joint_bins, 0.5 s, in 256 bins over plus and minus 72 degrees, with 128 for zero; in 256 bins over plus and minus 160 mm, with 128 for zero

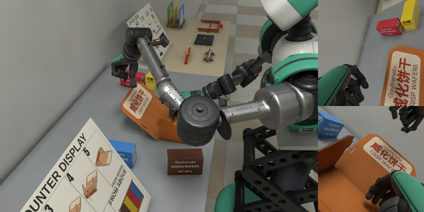R joints 34 31 -64 135 -15 -83 59, 422 7 25, 37 9 -92, 90 19 38, 27, tips 15 27 124, 21 69 125, 4 68 126, -13 69 122, -27 71 109. L joints 94 34 -66 90 74 -79 2, 597 80 186, 4 16 -99, -68 73 9, 29, tips 16 -16 107, 16 -77 107, 6 -44 74, -10 -41 66, -21 -39 60. Torso joints 189. Base. Camera 271 911 683, 21 -81 -55, -97 -24 -1

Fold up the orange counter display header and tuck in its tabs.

128 128 128 128 128 128 128 131 128 128 127 128 128 128 128 128 128 128 128 128 128 128 128 126 124 126 121 124 132 127 77 128 128 128 128 128 128 128 128 128 128 128 128 128 128 128 128 128 128 128
